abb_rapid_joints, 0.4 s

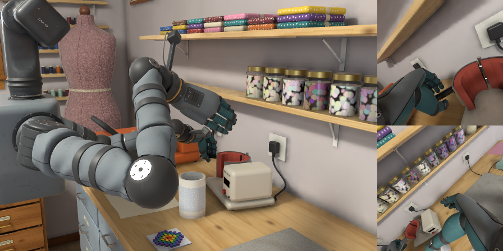R joints 76 66 -34 135 -113 91 -46, 444 -177 347, 58 67 -47, 65 -72 -23, 96, tips 15 -12 123, 21 106 124, 4 106 125, -13 107 122, -28 104 102. L joints 54 16 -42 73 -7 -72 66, 668 172 102, 42 8 -91, -79 -46 -40, 26, tips 16 -25 125, 21 -67 125, 4 -65 125, -12 -66 122, -27 -68 109. Torso joints 755. Camera -17 -911 508, 47 85 -22, 88 -48 0
T_ROB_R: MoveAbsJ [75.6,66.3,-33.6,134.8,-113.5,90.9,-46.3], vmax, fine, tool0;
T_ROB_R: g_MoveTo 96.0;
T_ROB_R: Set_thumb [14.9,-12.0,123.1];
T_ROB_R: Set_index [21.1,105.6,124.2];
T_ROB_R: Set_middle [3.9,106.3,125.3];
T_ROB_R: Set_ring [-12.6,106.7,121.6];
T_ROB_R: Set_little [-28.2,104.3,102.2];
T_ROB_L: MoveAbsJ [53.7,16.3,-41.7,73.2,-6.9,-71.9,65.7], vmax, fine, tool0;
T_ROB_L: g_MoveTo 25.8;
T_ROB_L: Set_thumb [15.5,-25.4,124.6];
T_ROB_L: Set_index [20.9,-67.3,125.1];
T_ROB_L: Set_middle [4.2,-65.2,125.5];
T_ROB_L: Set_ring [-12.4,-66.4,121.7];
T_ROB_L: Set_little [-27.4,-68.2,109.1];
Set_torso [755.4];

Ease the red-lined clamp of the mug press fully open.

T_ROB_L: MoveAbsJ [54.2,18.8,-41.0,71.1,-1.2,-64.2,60.0], vmax, fine, tool0;
T_ROB_L: g_MoveTo 12.7;
T_ROB_L: Set_thumb [15.2,-30.6,124.1];
T_ROB_L: Set_index [20.9,-60.9,125.2];
T_ROB_L: Set_middle [4.2,-57.2,125.5];
T_ROB_L: Set_ring [-12.4,-58.3,121.7];
T_ROB_L: Set_little [-27.5,-60.1,109.1];
